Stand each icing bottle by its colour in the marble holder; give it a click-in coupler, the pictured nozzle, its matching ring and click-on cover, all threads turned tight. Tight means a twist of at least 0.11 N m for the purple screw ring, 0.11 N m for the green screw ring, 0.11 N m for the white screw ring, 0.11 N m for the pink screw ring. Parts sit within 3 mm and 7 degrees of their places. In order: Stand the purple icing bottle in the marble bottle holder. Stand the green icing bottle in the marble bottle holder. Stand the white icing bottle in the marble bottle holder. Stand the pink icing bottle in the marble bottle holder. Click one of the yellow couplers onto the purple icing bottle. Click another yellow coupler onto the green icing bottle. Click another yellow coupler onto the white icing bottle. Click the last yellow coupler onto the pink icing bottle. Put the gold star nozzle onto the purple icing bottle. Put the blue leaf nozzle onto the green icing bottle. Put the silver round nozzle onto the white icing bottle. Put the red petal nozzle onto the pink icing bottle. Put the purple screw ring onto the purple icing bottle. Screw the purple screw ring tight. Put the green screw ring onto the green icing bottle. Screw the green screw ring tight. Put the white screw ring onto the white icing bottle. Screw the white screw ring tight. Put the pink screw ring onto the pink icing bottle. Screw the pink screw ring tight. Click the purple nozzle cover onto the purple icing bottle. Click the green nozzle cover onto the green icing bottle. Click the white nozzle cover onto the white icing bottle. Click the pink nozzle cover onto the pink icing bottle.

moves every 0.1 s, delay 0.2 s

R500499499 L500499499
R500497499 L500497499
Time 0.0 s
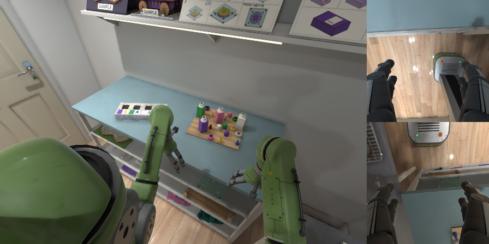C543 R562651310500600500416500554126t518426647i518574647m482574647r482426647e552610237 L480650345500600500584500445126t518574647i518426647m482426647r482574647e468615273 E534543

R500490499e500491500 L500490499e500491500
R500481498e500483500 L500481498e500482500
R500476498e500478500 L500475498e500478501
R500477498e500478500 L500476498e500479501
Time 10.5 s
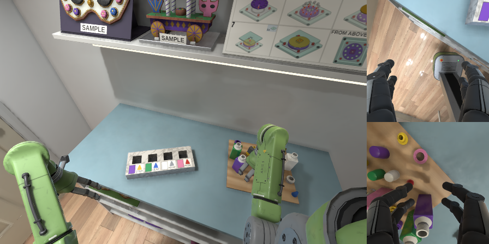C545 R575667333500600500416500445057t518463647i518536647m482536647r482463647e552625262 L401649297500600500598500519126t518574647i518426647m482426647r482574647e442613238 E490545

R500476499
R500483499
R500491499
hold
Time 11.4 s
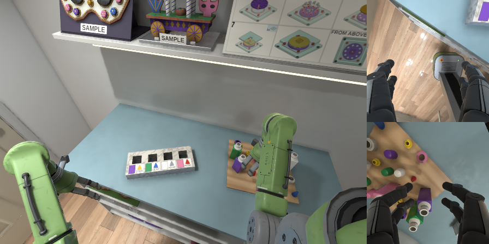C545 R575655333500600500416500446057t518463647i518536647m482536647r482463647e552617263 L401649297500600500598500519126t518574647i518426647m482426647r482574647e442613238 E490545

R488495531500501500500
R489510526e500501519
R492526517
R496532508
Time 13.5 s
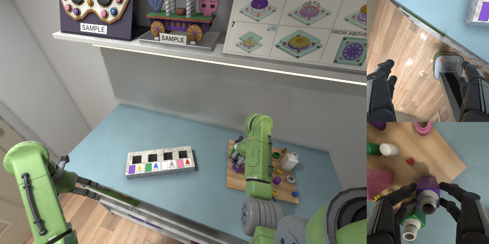C545 R569669348500600500415500447041t518472647i518529647m482529647r482471647e553623275 L401649297500600500598500519126t518574647i518426647m482426647r482574647e442613237 E490545

R500498499t500513496i500481495m500481494r500516495
R499489498i500484496r500516495
R497479497500499500500m500484495
R488474492500497500500t500511497
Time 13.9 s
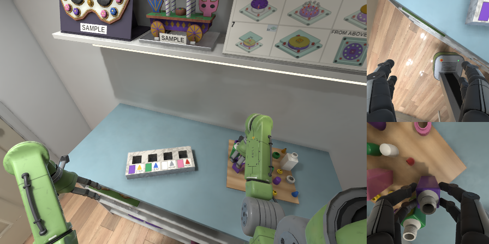C545 R569669348500600500415500447038t518474647i518528646m482527646r482473646e553623275 L401649297500600500598500519126t518574647i518426647m482426647r482574647e442613237 E490545

R476473487500494500500
R462478483500491500500
R453484482500489500500
R448491485500487500500
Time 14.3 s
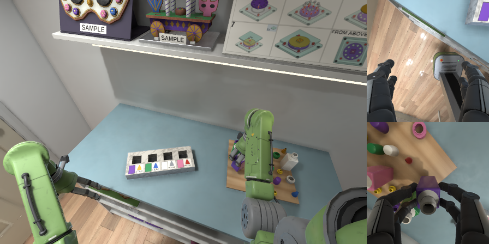C545 R563660345500600500418500443038t518474646i518528646m482527646r482473646e551618272 L401649297500600500598500519126t518574647i518426647m482426647r482574647e441613237 E490545

R445494491500486500500
R444495497500486501500
R445496501499486501500
R446496505499486501500
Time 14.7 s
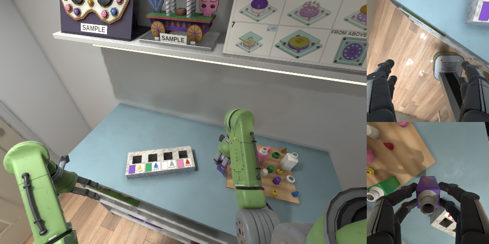C545 R542655340501600501430501429038t518474646i518528646m482527646r482473646e546617266 L401649298500600500598500519126t518574647i518426647m482426647r482574647e442613238 E490545

R446496508500486501500
R446496511500485501500
R447497513500485501500e479490522
R447497515501486501500e477488524
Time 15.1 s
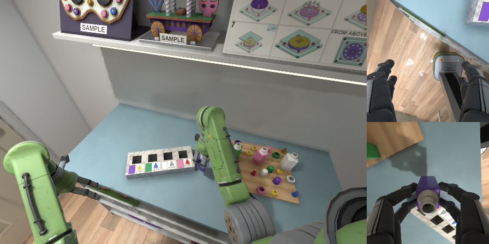C545 R519654341501600500446500416038t518474646i518528646m482527646r482473646e539615271 L401649297500600500598500519126t518574647i518426647m482426647r482574647e442613237 E490545

R447497516501486501500e474489524
R447498516501485501500
R447497516501485501500
R448497515501486501500
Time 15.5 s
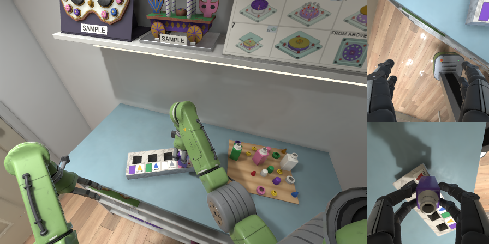C545 R499654346501600500463500407038t518474646i518528646m482527646r482473646e529611281 L401649297500600500598500519126t518574647i518426647m482426647r482574647e442614237 E490545

R447497513501486501500
R447497510501486501500
R446496507501486501500
R447497503501487502500
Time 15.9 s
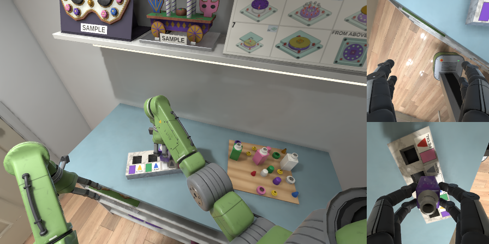C545 R473653353501600499487500401038t518474646i518528646m482527646r482473646e515606290 L401649297500600500598500519126t518574647i518426647m482426647r482574647e442614237 E490545

R450498500501488502500
R457500497501490501500
R466503495501492501500
R477507495501495501500
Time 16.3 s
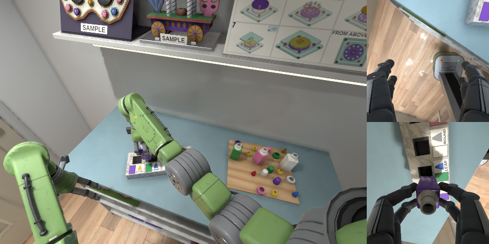C545 R450653354501600499506499400038t518474646i518528646m482527646r482473646e501598297 L401649297500600500598500519126t518574647i518426647m482426647r482574647e443614237 E490545

R487508497501497501500
R495505498
hold
R502499499500500501500
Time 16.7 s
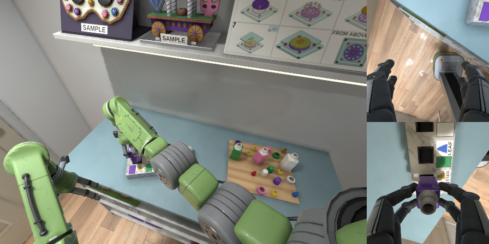C545 R440656353501600500514500401038t518474646i518528646m482527646r482473646e494593298 L402649297500600500598500519126t518574647i518426647m482426647r482574647e443614237 E490545

hold
hold
R503501501500499501500
R504505503
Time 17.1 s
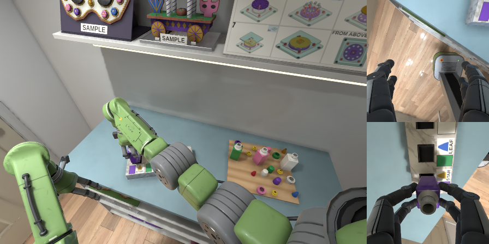C545 R438657353500600500515500401038t518474646i518528646m482527646r482473646e493594298 L402649297500600500598500519126t518574647i518426647m482426647r482574647e442614237 E490545

R504512502
R502517500
R502517499
R501513498
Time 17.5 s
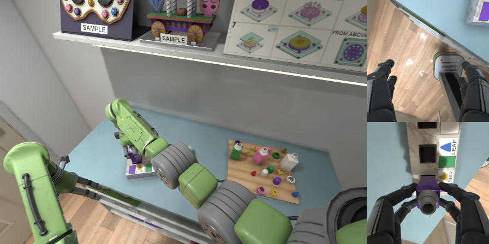C545 R439660354499600500516500401038t518474646i518528646m482527646r482473646e494595298 L402649297500600500598500519126t518574647i518426647m482426647r482574647e443614237 E490545

R501510498
R502508498
R502505499
hold
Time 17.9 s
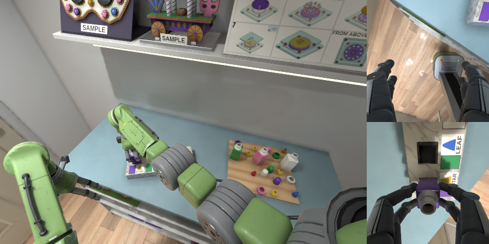C545 R439667354500600500516500401038t518474646i518528646m482527646r482473646e494597299 L402649297500600500598500519126t518574647i518426647m482426647r482574647e443614237 E490545

hold
Rt500508498i500488497m500488497r500512497
Rt500503499i500496499m500496499r500504499
Rt500499500i500501500m500501500r500499500
Rt500499500i500501500m500501500r500499500
Rt500498500i500501500m500501500r500498500
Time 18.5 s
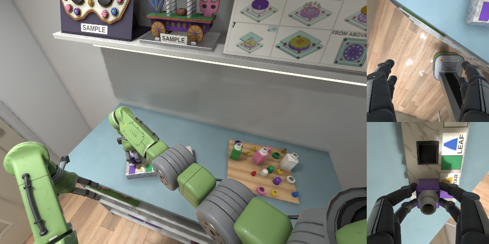C545 R439668354499600500516500401040t518473646i518529646m482528646r482472646e494597299 L402649297500600500598500519126t518574647i518426647m482426647r482574647e443614237 E490545

Rt500498500i500502500m500502500r500498500
Rt500494500i500505500m500505500r500494500
Rt500492500i500508500m500508500r500493500
Ri500506500m500506500
Rr500496500
R501497499
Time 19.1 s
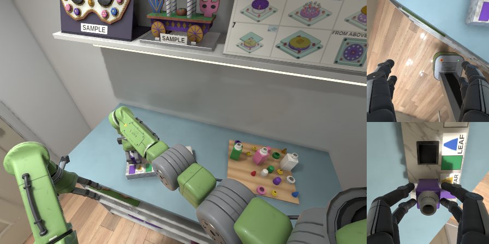C545 R439668354499600500516500401054t518465646i518535646m482534646r482466646e494597299 L402649297500600500598500519126t518574647i518426647m482426647r482574647e442614237 E490545

R501489499
R502478498
R507469498
R515466500500501500500
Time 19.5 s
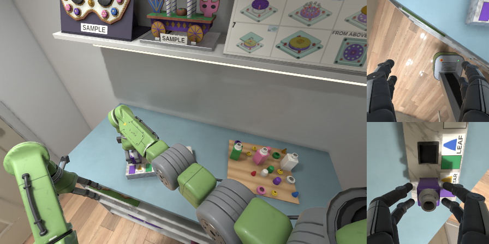C545 R439665354499600500516500401057t518463646i518537646m482536646r482463646e494597299 L402649297500600500598500519126t518574647i518426647m482426647r482574647e443614237 E490545

R529474501500503500500
R543486502500504500500
R552496503499505500500
R557499504499506499500
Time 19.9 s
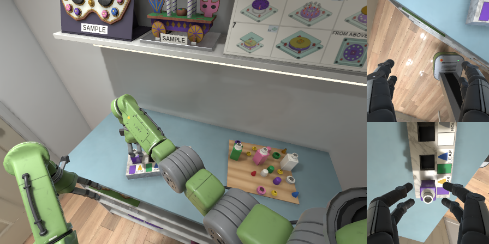C545 R447654354499600501513501401058t518463646i518537646m482536646r482463646e499597297 L402649297500600500598500519126t518574647i518426647m482426647r482574647e443614237 E490545

R558501504499507499500
R557501504500507499500
R557501504500507499500
R557501504499507499500
